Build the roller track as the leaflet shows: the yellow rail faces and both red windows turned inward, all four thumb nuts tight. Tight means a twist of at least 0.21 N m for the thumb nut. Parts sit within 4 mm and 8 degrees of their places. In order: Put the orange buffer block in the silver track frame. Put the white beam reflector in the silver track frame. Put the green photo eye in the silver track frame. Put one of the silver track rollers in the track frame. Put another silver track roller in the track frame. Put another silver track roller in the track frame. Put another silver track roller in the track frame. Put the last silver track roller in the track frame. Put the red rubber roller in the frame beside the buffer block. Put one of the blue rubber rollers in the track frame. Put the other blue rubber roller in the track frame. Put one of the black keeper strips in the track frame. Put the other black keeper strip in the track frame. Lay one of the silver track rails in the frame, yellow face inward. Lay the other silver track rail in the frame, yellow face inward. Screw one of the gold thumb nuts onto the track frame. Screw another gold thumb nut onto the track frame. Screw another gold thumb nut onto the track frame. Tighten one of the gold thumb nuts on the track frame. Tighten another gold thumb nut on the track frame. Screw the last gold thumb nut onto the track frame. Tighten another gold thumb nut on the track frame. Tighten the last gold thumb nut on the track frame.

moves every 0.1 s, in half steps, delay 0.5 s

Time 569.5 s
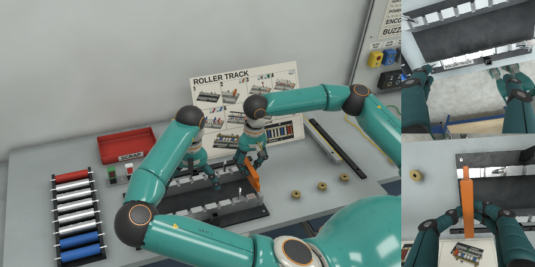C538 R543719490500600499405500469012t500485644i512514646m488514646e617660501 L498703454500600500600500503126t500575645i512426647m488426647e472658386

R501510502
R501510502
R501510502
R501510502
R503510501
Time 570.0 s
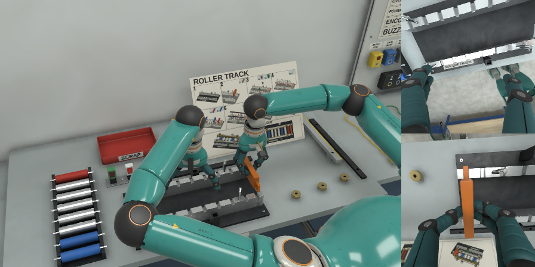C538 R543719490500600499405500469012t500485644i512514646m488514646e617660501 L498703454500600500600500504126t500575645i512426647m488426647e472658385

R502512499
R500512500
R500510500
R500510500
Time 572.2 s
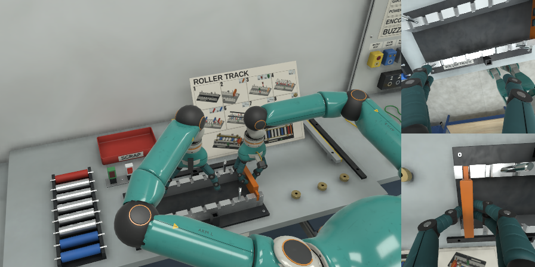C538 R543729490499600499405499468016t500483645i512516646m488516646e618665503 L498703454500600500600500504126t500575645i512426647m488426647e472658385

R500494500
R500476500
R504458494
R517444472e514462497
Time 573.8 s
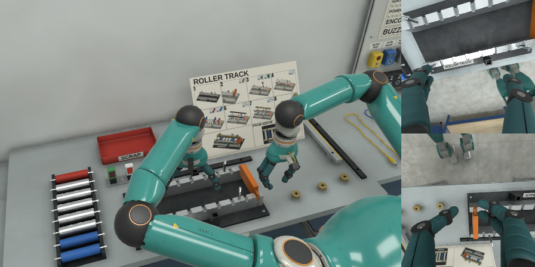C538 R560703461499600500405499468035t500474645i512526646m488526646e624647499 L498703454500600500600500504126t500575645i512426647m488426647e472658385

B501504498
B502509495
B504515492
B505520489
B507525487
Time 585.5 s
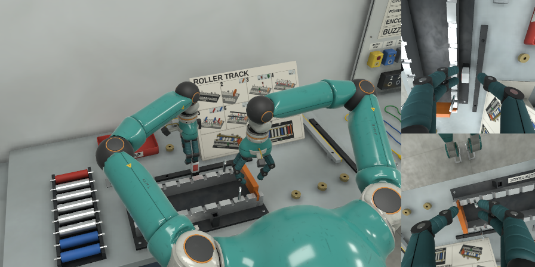C538 R547703467498600499401498486035t500474645i512526646m488526646e622649489 L490713501500600500469500595033t500526645i512475647m488475647e448661437

L384516499e478508476
L389526499
R500502500 L395530499
L417526501
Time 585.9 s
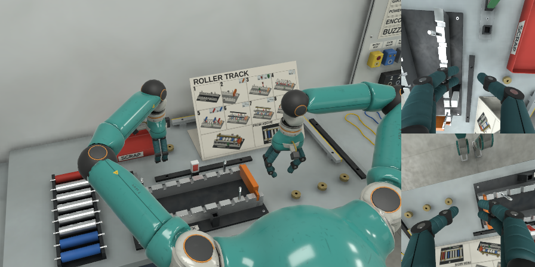C538 R566703473498600500401498486035t500474645i512526646m488526646e640651484 L468713501501600500469500595034t500526645i512475647m488475647e442661431

L449528500
L478520500
L494510500
hold
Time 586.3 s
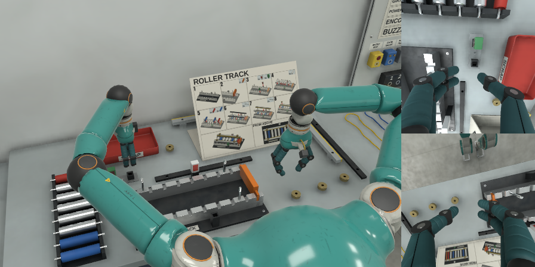C538 R570703475499600499401499486035t500474645i512526646m488526646e645652482 L440719501500600500469500595034t500526645i512475647m488475647e436666426

L500500500
hold
hold
L500502500
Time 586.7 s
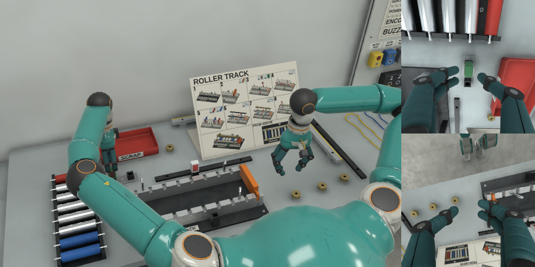C538 R570703475499600499401499486035t500474645i512526646m488526646e645652482 L430724501500600500469500595034t500526645i512475647m488475647e436668426

L503514501
L503526503
L503532503
L500528500t500496500i500504500m500504500
L499520498t500488500i500512500m500512500
L500510500t500492498i500506499m500506499
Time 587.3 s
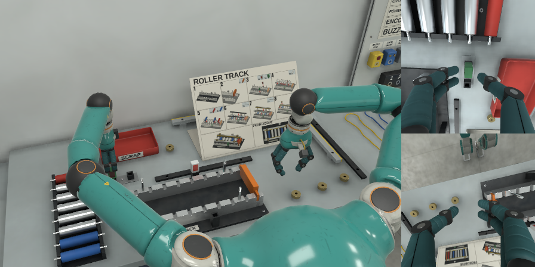C538 R570703475499600499401499486035t500474645i512526646m488526646e645652482 L430725501500600500469500595034t500526645i512475647m488475647e436668426

Lt500498500i500502500m500502500
Lt500499500i500502500m500502500
Lt500487496i500511497m500511497
Lt500476488i500519492m500519492
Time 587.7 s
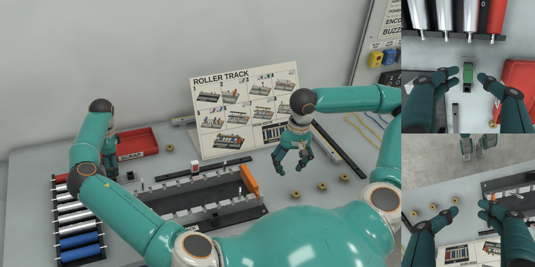C538 R570703475499600499401499486035t500474645i512526646m488526646e645652482 L430731501500600500469500595029t500524645i512477647m488477647e435671426

L500496500t500473485i500521490m500521490
L500480500t500477488i500519492m500519492
L504458499t500478489
L522440496500514500500t500479490i500518493m500518493
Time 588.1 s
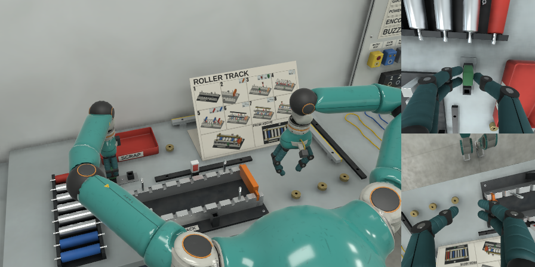C538 R570703475499600499401499486035t500474645i512526646m488526646e645652482 L430732501500600500469500595017t500517645i512483646m488483646e435671426

L543436490500532500500
L563448487500556500500t500480491i500517493m500517493
L575468485498578501500
L582484484498588501500t500481491i500516493m500516493
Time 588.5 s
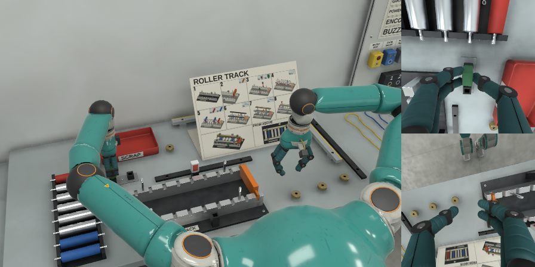C538 R570703475499600499401499486035t500474645i512526646m488526646e645652482 L430730501500600500469500595012t500514644i512485646m488485646e436671426

L585492483499590498500
L587496480499590498500t500482492i500515494m500515494e502490499
L588498478498590501500e505490502
L586498474498590501500
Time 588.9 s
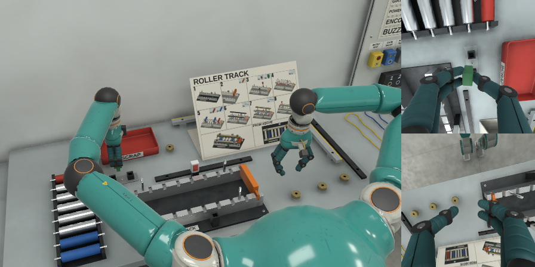C538 R570703475499600499401499486035t500474645i512526646m488526646e645652482 L441717499500600500500500600012t500514644i512485646m488485646e435664424

L585500470497590499500
L581500465499590498500
L579500460500590500500
L577498454500590500500
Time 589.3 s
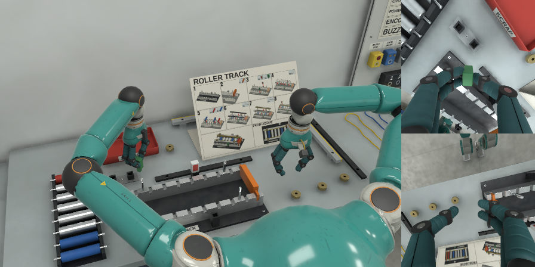C538 R570703475499600499401499486035t500474645i512526646m488526646e645652482 L459715495500600500563500578012t500515644i512485646m488485646e436663424

L573498449497590499500t500483492i500514494m500514494
L570500446497590499500e507494506
L568500442498590501500e507496508
L568498436500590500500e508500510
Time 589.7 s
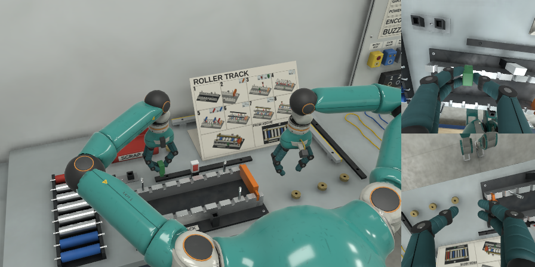C538 R570703475499600499401499486035t500474645i512526646m488526646e645652482 L478715488500600500598500520012t500515644i512485646m488485646e437663426

L566502432498588501500e509504514
L571504428498582501500e517504522
L574508425497570499500e525500527
L557518440497544499500
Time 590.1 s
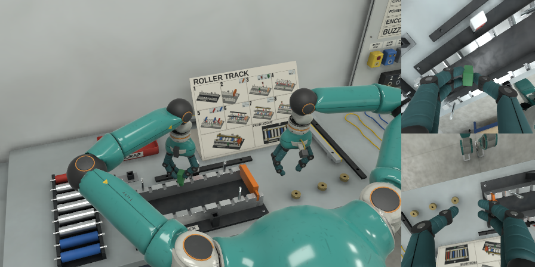C538 R570703475499600499401499486035t500474645i512526646m488526646e645651482 L493715476500600500589501454012t500515644i512485646m488485646e438663427

L535522463499518498500
L515516484
L504506494500500500500
L500500500
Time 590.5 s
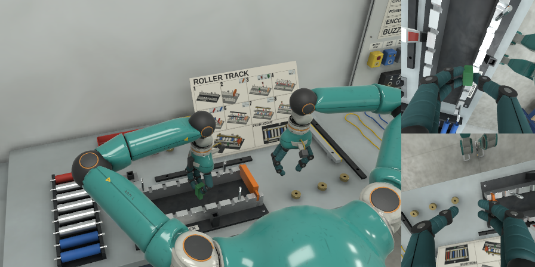C538 R570703475499600499401499486035t500474645i512526646m488526646e645652482 L509715461499600501544501410012t500515644i512485646m488485646e442663432

hold
hold
hold
L500502500499500498500
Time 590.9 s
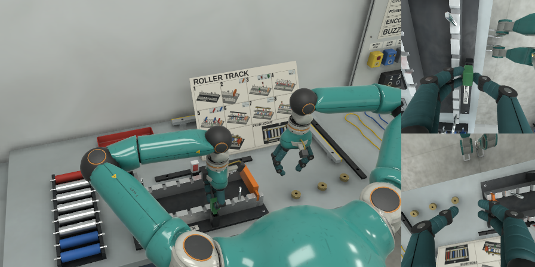C538 R570703475499600499401499486035t500474645i512526646m488526646e645652482 L515719454500600500531500405012t500515644i512485646m488485646e443664434

L502506499497502499500
L502510499
L500512500
L500510500
L500510500
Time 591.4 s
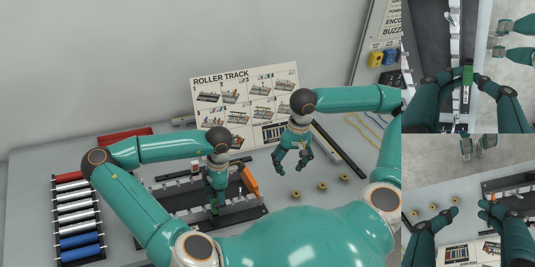C538 R570703475499600499401499486035t500474645i512526646m488526646e645652482 L515719454500600500531500405012t500515644i512485646m488485646e443664434

L500510500
L500512500
L500510500
L500510500
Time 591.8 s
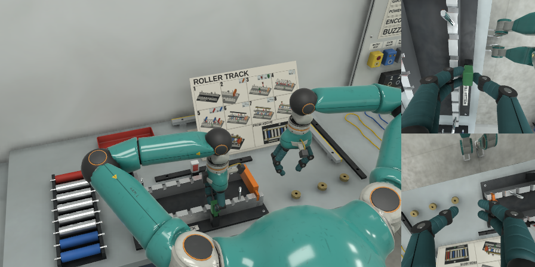C538 R570703475499600499401499486035t500474645i512526646m488526646e645652482 L515721454500600499530499405012t500515644i512485646m488485646e443666434

L500508500
hold
hold
L500502500t500487495i500511496m500511496
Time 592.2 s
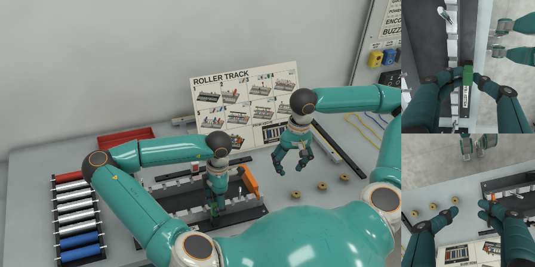C538 R570703475499600499401499486035t500474645i512526646m488526646e645652482 L516723454500600499530499405012t500515644i512485646m488485646e443667435

L500504500t500496499i500504499m500504499
Lt500501500i500499500m500499500
Lt500502500i500498500m500498500
Lt500503500i500497500m500497500
Lt500503500i500496500m500496500
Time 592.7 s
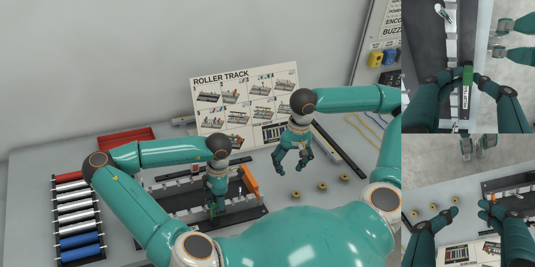C538 R570703475499600499401499486035t500474645i512526646m488526646e645652482 L516724454500600499530499405012t500515644i512485646m488485646e443668435

Lt500507500i500493500m500493500
Lt500507500i500493500m500493500
hold
L500496500
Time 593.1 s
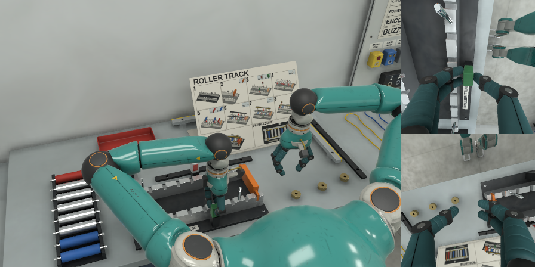C538 R570703475499600499401499486035t500474645i512526646m488526646e645652482 L516724454500600499530499405016t500517645i512484646m488484646e443668435

L500478500
L496454500500498500500
L481434501502484499500
L463428499500464500500e474456460
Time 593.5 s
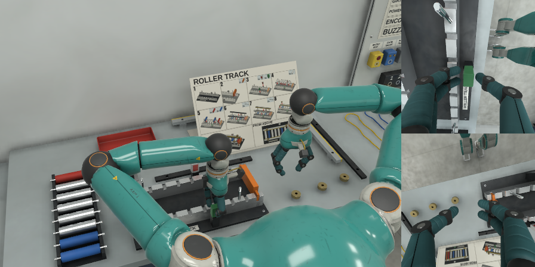C538 R570703475499600499401499486035t500474645i512526646m488526646e645652482 L516725454500600499530499405029t500523645i512477646m488478646e443668435

L445446495500438500500t500495499i500504499m500504499e465460447
L432468496500418500500t500498500i500503500m500503500e458472434
L423488495500410500500t500494498i500505499m500505499e454486428
L417500495500408500500t500487496i500510498m500510498e454496423
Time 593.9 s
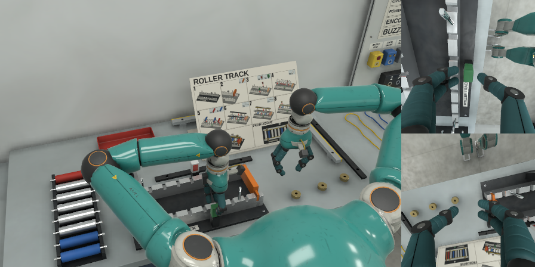C538 R570703475499600499401499486035t500474645i512526646m488526646e645652482 L515720454500600499531499405034t500526645i512475646m488475646e443666434

L410510493500408500500t500498500i500501500m500501500e456502418
L405516493500408500500t500505502i500497501m500497501e461502414
L402520494500410500500t500508503i500495502
L402520494500410500500i500497501m500497501
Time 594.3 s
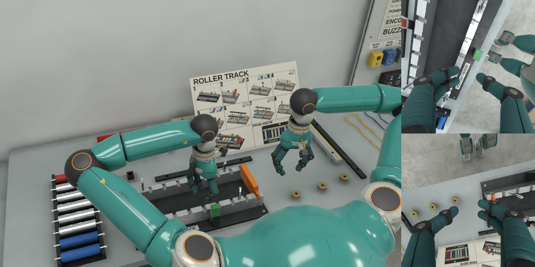C538 R570703475499600499401499486035t500474645i512526646m488526646e645652482 L502708453500600500574500432028t500523645i512478646m488478646e434657419

L402520494501410502500
L401522492501408502500
L401522492500408500500
L399522493500410500500
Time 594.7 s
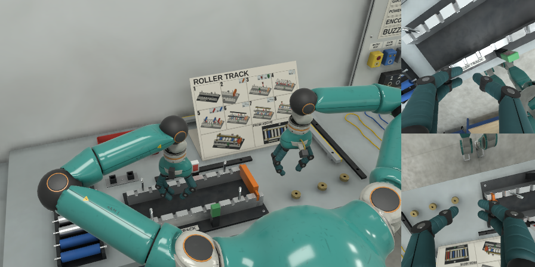C538 R570703475499600499401499486035t500474645i512526646m488526646e645652482 L482710452501600500600499495024t500520644i512480646m488480646e425658400

L400522495501410502500
L402522494501408502500
L401522492500408500500
L399524493500412500500
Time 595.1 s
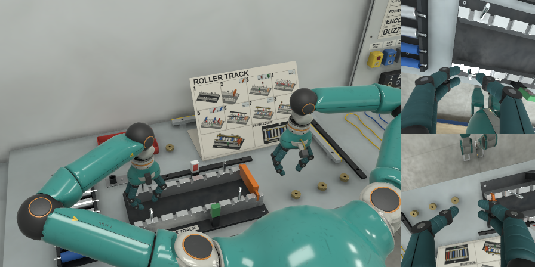C538 R570703475499600499401499486035t500474645i512526646m488526646e645652482 L461715450500600500580500560028t500523645i512478646m488478646e422659385

L393530493501424502500
L395536493501440502500
L421536493500464500500
L454532496
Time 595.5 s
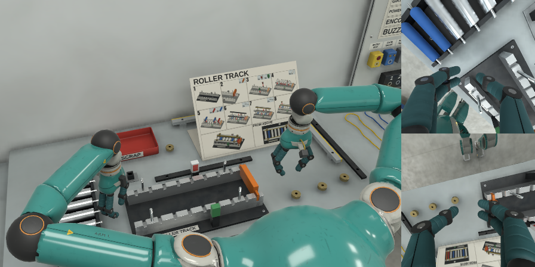C538 R570703475499600499401499486035t500474645i512526646m488526646e645652482 L440720449500600500524500597028t500523645i512478646m488478646e421660375

L483518500501498502500
hold
hold
L500500500
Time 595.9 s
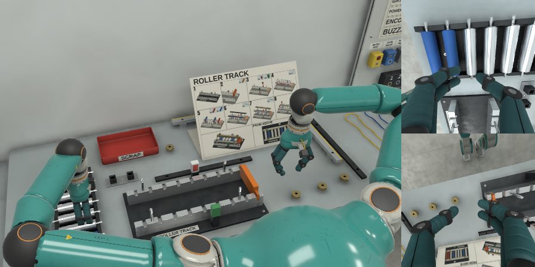C538 R570703475499600499401499486035t500474645i512526646m488526646e645652482 L417727447500600500472500596028t500523645i512478646m488478646e421662373

hold
hold
L500502500
L503514501
